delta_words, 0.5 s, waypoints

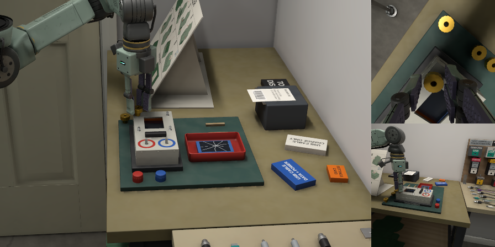R -102 669 1362, 0 100 0, 71 0 70, 29. Camera 767, 1 47 88, 100 -2 0

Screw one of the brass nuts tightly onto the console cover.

R up 1 away 1 ccw 62 open 2
